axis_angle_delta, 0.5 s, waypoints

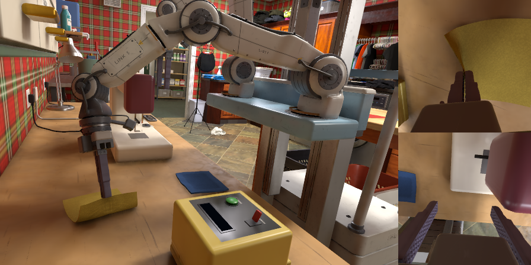R 560 -238 275, 0 0 -100, 0 -100 0, 80. L 788 101 49, -10 37 -93, 25 -89 -38, 2. Camera 841 669 344, -43 -87 -24, -90 42 8

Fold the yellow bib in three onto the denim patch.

right position: 0.0 0.0 0.0
left position: 1.2 -4.1 -2.2; rotation: 0.94 0.33 0.01 2.8; gripper: 0.0
